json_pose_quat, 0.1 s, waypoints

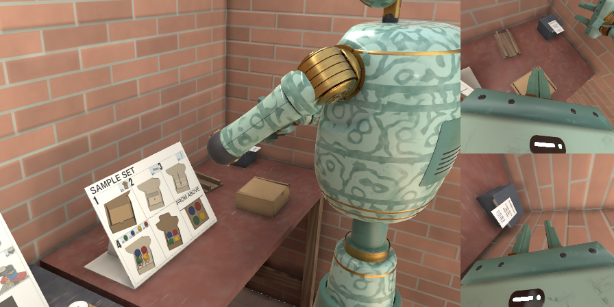R 682 -320 211, 93 11 -34, 33 11 94, 30. L 450 -29 268, 67 -37 -64, -47 -88 0, 0. Base. Camera -507 1050 784, 67 -65 -37, -69 -72 1
{"right": {"position": [0.682, -0.320, 0.211], "rotation": [0.395, 0.523, 0.630, 0.416], "gripper": 0.030}, "left": {"position": [0.450, -0.029, 0.268], "rotation": [0.105, 0.878, -0.221, 0.411], "gripper": 0.000}, "base": [0.000, 0.000, 0.000]}

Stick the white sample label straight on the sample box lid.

{"right": {"position": [0.682, -0.319, 0.201], "rotation": [0.394, 0.525, 0.629, 0.416]}, "left": {"position": [0.450, -0.030, 0.258], "rotation": [0.106, 0.880, -0.220, 0.407], "gripper": 0.005}}
